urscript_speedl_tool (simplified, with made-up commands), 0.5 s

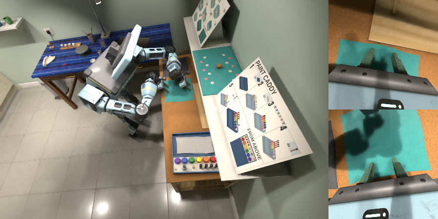R -101 1101 906, 58 81 2, 3 0 -100, 49. L 87 1102 911, 57 82 2, 4 0 -100, 49. Base. Camera 1127, -10 84 53, 99 12 0

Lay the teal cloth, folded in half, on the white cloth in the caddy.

right: speedl(in_tool([-0.009, 0.001, 0.011, 0.00, 0.00, 0.00]), a=5)
right: rq_move(141)
left: speedl(in_tool([-0.006, 0.000, 0.012, 0.00, 0.00, 0.00]), a=5)
left: rq_move(141)
set_base([0.000, 0.000, 0.000])
